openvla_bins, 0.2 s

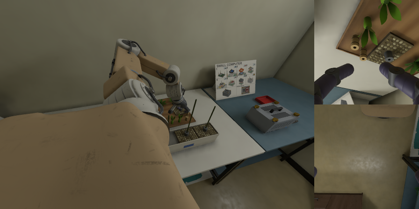R 381 354 60, 0 76 65, -23 -63 74, 126, tips 0 -74 146, 0 74 147. L 157 32 716, 33 42 84, -75 -42 51, 33, tips 0 25 146, 0 -25 147. Base. Head 77 40. Camera 616, 0 -76 -65

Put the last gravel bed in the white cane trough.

128 128 128 128 128 128 255 128 128 128 128 128 128 134 118 144 128 95 101 67 128 128 128 128 128 128 128 128 128 128 128
